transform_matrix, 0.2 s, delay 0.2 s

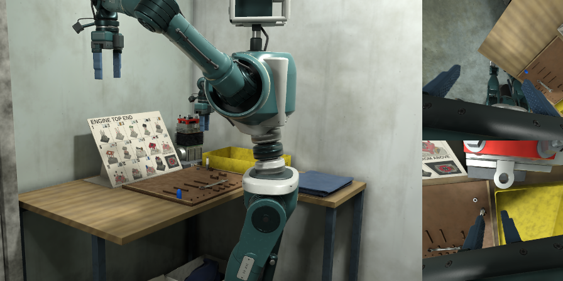R 332 -554 1014, 0 0 -100, -27 -96 0, 30. L 430 231 1283, 0 0 -100, 0 -100 0, 110. Base. Camera -165 1453 1330, 22 -96 -18, -97 -23 2
right matrix: 0.962 -0.272 -0.004 0.332 -0.272 -0.962 0.001 -0.554 -0.004 0.001 -1.000 1.014; gripper: 0.030
left matrix: 1.000 0.001 0.000 0.430 0.001 -1.000 0.000 0.231 0.000 0.000 -1.000 1.283; gripper: 0.110
base: 0.000 0.000 0.000

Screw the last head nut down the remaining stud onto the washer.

right matrix: 0.968 0.251 -0.004 0.333 0.251 -0.968 -0.003 -0.533 -0.005 0.001 -1.000 0.988
